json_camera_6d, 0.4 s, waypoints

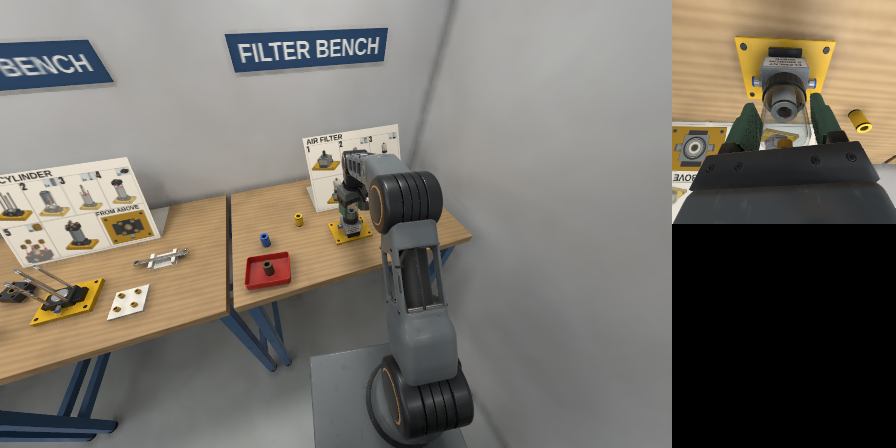R 56 -55 806, 0 69 72, -85 38 -37, 60. Camera 659, 0 -69 -72
{"arm": {"position": [0.056, -0.055, 0.806], "rotation": [0.526, 0.616, -0.586, -0.850, 0.378, -0.367], "gripper": 0.060}}

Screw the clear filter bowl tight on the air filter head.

{"arm": {"position": [0.057, -0.055, 0.806], "rotation": [0.991, 0.098, -0.092, -0.135, 0.719, -0.682], "gripper": 0.060}}
